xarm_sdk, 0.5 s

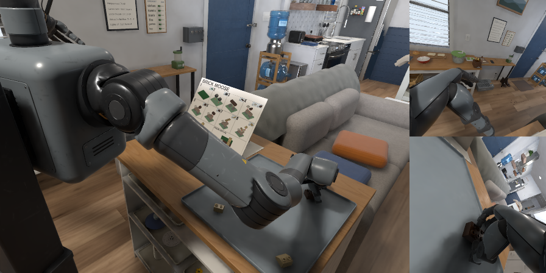R 530 -616 14, 12 -29 -95, 97 22 6, 17, tips 17 22 108, 26 68 109, 6 44 75, -13 40 67. L 440 349 467, 66 -33 -67, -41 -91 5, 96, tips 17 13 122, 29 -106 123, 6 -107 125, -18 -107 121. Base. Camera -263 -501 617, 81 34 -48, 41 -91 4
right.set_servo_cartesian([529.9, -616.3, 14.2, 176.5, 18.1, 101.8])
right.set_gripper_position(150)
right.move_thumb(17.3, 22.3, 107.7)
right.move_index(25.8, 67.7, 109.4)
right.move_middle(5.6, 43.7, 74.5)
right.move_ring(-13.1, 40.0, 66.7)
left.set_servo_cartesian([439.7, 349.3, 467.5, 176.0, -47.8, -21.3])
left.set_gripper_position(850)
left.move_thumb(16.8, 12.6, 122.0)
left.move_index(29.1, -106.0, 123.5)
left.move_middle(5.6, -106.9, 124.6)
left.move_ring(-18.0, -107.0, 121.0)
base.move(0.0, 0.0, 0.0)

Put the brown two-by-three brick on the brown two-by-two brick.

right.set_servo_cartesian([529.9, -616.4, 14.1, 176.5, 18.1, 101.8])
right.set_gripper_position(2)
right.move_thumb(20.1, 44.2, 99.3)
right.move_index(24.7, 46.9, 97.7)
right.move_middle(5.6, 43.7, 71.5)
right.move_ring(-13.1, 40.0, 63.7)
left.set_servo_cartesian([439.8, 349.3, 467.5, 176.0, -47.8, -21.3])
base.move(0.0, -0.1, 0.0)
